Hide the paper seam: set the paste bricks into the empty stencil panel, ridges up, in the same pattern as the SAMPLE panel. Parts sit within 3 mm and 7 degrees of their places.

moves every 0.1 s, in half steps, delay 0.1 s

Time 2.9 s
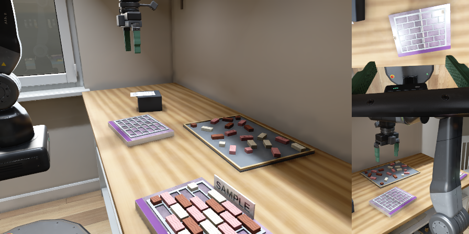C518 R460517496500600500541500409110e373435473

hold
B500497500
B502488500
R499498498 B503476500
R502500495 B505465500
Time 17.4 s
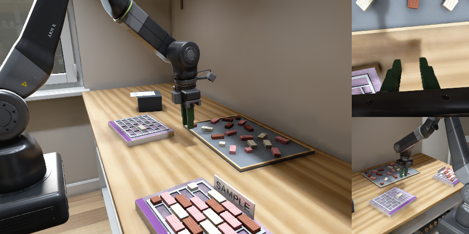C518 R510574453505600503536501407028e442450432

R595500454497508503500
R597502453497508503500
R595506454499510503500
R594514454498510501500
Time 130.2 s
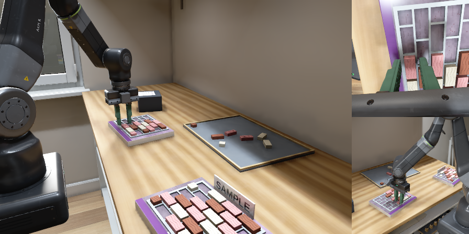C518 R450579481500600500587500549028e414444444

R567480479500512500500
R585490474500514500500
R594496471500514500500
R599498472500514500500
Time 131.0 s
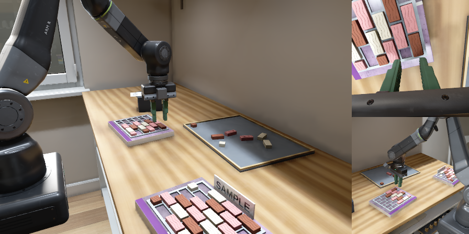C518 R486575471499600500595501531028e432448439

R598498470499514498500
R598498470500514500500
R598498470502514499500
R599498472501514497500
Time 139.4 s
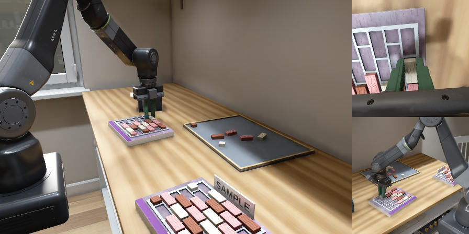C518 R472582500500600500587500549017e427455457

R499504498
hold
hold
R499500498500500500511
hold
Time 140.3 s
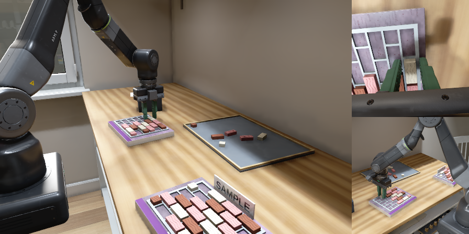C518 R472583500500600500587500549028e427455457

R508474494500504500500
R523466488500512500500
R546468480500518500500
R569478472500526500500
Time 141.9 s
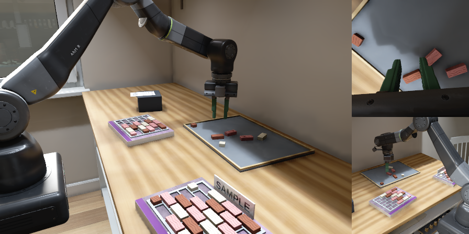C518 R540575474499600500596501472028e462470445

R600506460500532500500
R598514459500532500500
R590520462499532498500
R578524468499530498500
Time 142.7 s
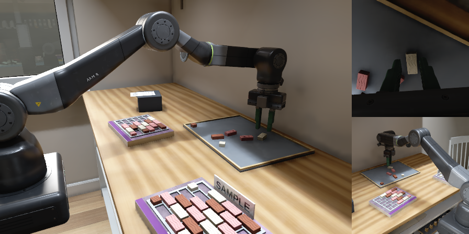C518 R572582461499600500578501437028e485499441

R499498498501500497500
R497500499
hold
hold
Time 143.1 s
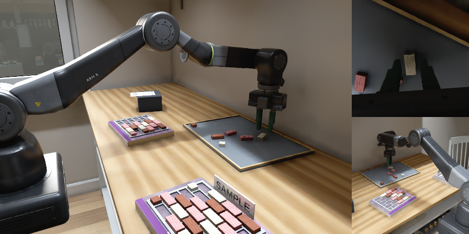C518 R573582461500600500578500437028e485499440

hold
hold
R496496502
hold
R498498501
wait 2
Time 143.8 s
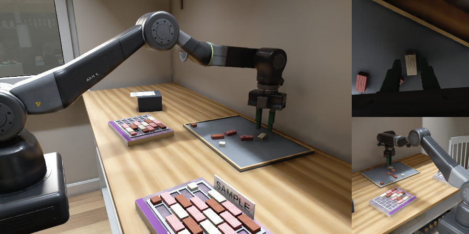C518 R573582461500600500578500437028e485499441

R497506499
R497514499
R498518501
R498516501
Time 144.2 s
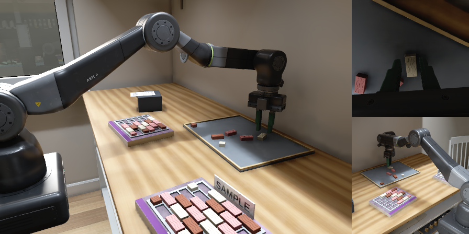C518 R573583461500600500578500437028e485500441

R497512499
R499508498
R499504498
hold
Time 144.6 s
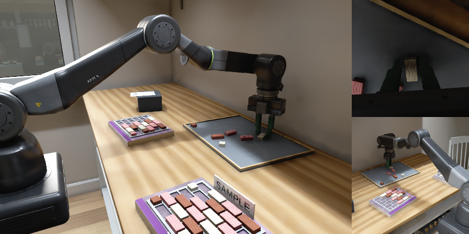C518 R573586461500600500578500437028e486501441

R497498499500500500472
hold
hold
hold
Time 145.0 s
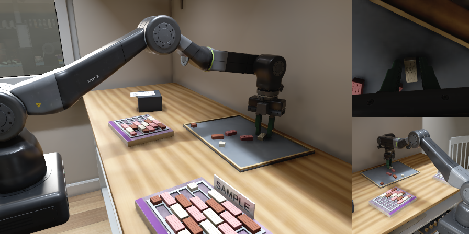C518 R573587461500600500578500437028e486501441

hold
hold
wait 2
R498484501
R496466500
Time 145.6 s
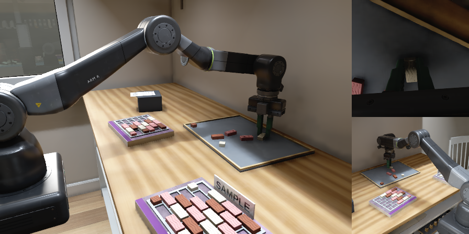C518 R573586461500600500578500437017e486501441

R484450503500496500500
R467446506500490500500
R447456513500482500500
R425474518500476500500
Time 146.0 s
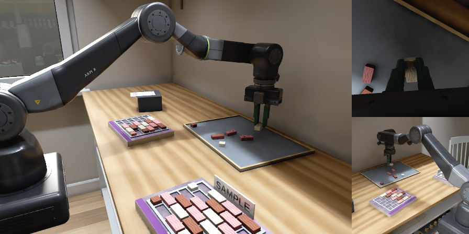C518 R568576462500600500581500441017e482494441

R407488522498474501500
R400494522498474501500
R399498523500472500500
R398498521501472502500
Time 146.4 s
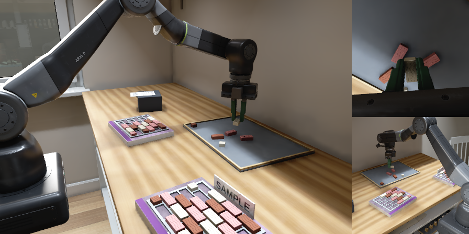C518 R548574467500600500591500459017e470477442

R396496522501472502500
R397496524500472500500
R397498524500474500500
R398498521500474500500
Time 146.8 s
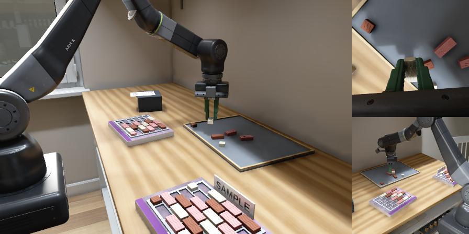C518 R526574472500600500598500479017e457464443

R398498521501472502500
R399496523501472502500
R399498523500472500500
R398498521500472500500
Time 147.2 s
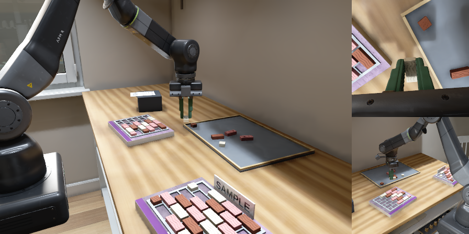C518 R504574477500600500600500499017e444455444

R398498521501472502500
R399496523501474502500
R397498524500474500500
R398500521500472500500
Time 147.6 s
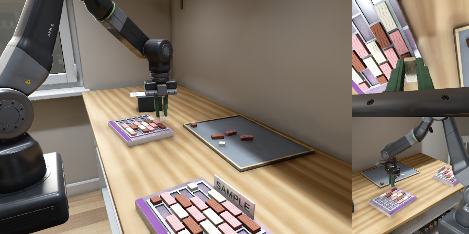C518 R482574482500600500598500520017e431449444

R400506520501472502500
R402510521501474502500
R414512518500474500500
R430514514500478500500
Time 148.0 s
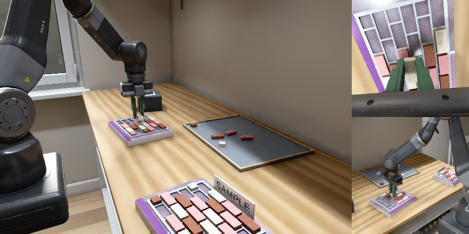C518 R460576487500600500592500540017e419446445

R453512508501486502500
R477508503501492502500
R491504500
R497500499
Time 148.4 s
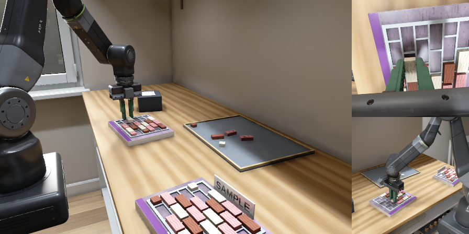C518 R452578489500600500587500549017e415446447

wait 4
R501500497
hold
hold
hold
R501506497
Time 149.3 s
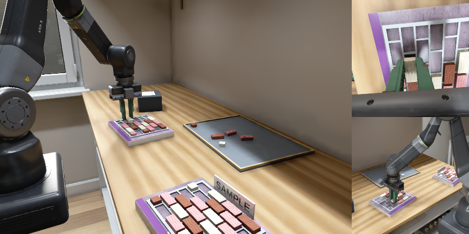C518 R452578489500600500587500549017e415446447

R500512496
R500514496
R499512498
R500508500
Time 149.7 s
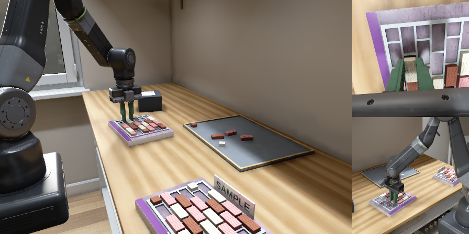C518 R452581489500600500587500549017e416447449

R499506498
R499506498
R499504498
hold
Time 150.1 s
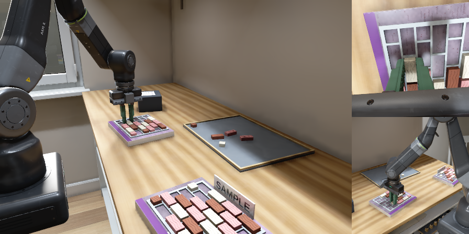C518 R452583489500600500587500549017e416448450

hold
R499502498500500500511
hold
hold
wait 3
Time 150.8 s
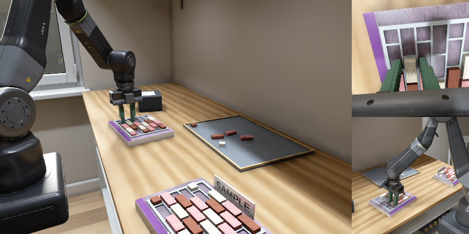C518 R452583489500600500587500549028e416448451

R501492497
R501484497
R507474497500504500500
R517466495500510500500
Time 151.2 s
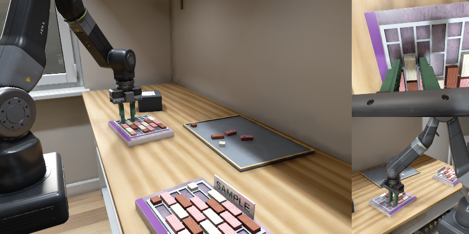C518 R452581489500600500588500548028e416447449

R535468491500520500500
R553480487500528500500
R570490485500534500500
R576496484500536500500
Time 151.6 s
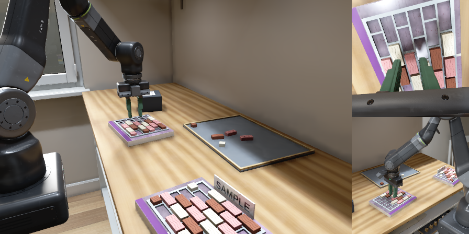C518 R461575487500600500594500533028e418446445

R580498482500536500500
R580498482499536498500
R580498482499536498500
R580498482500536500500
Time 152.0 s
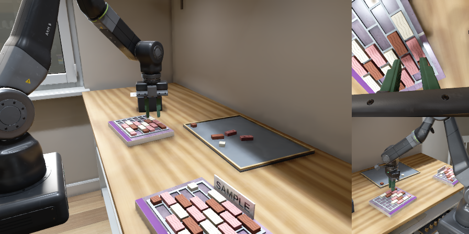C518 R479575483500600500600500506028e427448445

R580498482500536500500
R580496482499536498500
R579496485501536497500
R578498483502536499500
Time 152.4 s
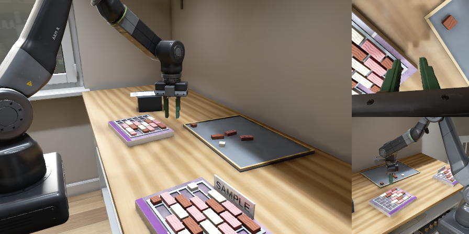C518 R496575480499600500598500478028e437453445

R578498483500536500500
R580498482499536498500
R580498482499536498500
R580498482500536500500
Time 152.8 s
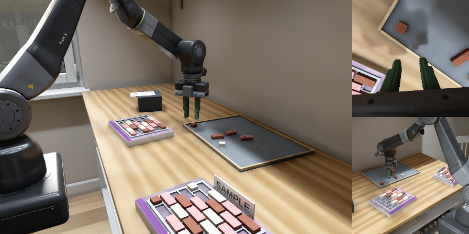C518 R514575476500600500588500452028e447458445

R578498483500536500500
R578500483499536498500
R578506483499536498500
R578514483500536500500
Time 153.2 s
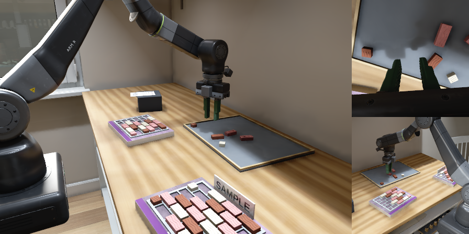C518 R531575473500600499572500430028e457465444

R570520486502536499500
R560524487501532497500
R543522490499524498500
R525518493500514500500
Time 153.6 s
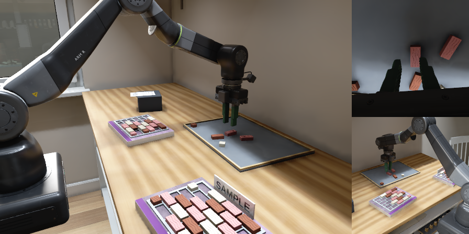C518 R546580470500600500552500414028e468476444

R510510498500508500500
R502502499
hold
hold
hold
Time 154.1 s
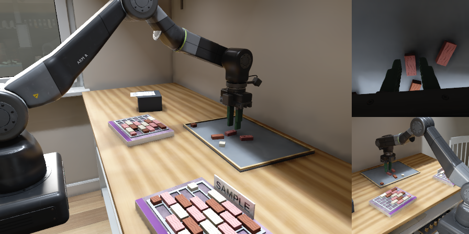C518 R549582470499600500547500412028e471479445

hold
R497498499
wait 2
R497506499
R497514499
R498518501
R500516500
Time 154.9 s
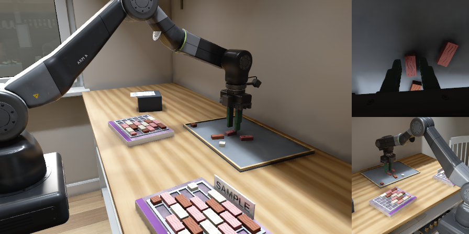C518 R548583470499600500547500412028e471480445

R499512498
R497508499
hold
hold
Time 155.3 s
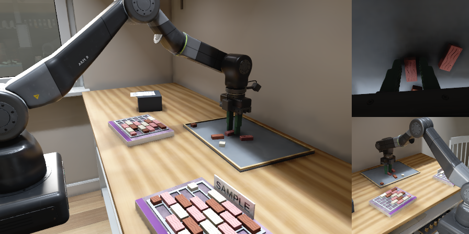C518 R548587470499600500547500412028e472481445

R499498498502500499472
hold
hold
hold
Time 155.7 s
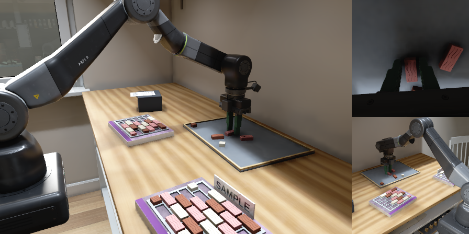C518 R548587470500600500547500412018e472481445

hold
hold
R500482500
R498466501500498500500
R487452501500494500500
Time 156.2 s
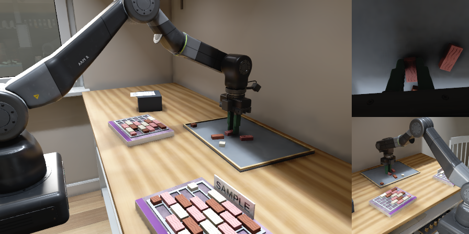C518 R549586470500600500547500412017e472481445

R476448504500486500500
R461458511500476500500
R446476515498470501500
R434490518498466501500
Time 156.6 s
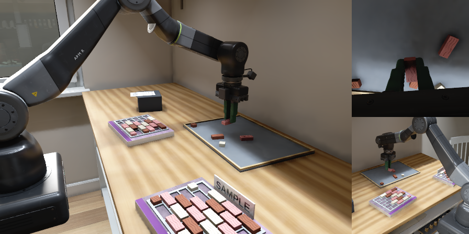C518 R544576471500600500556500417017e466474444

R427494519500464500500
R425496518500464500500
R426498520500464500500
R427498519500462500500
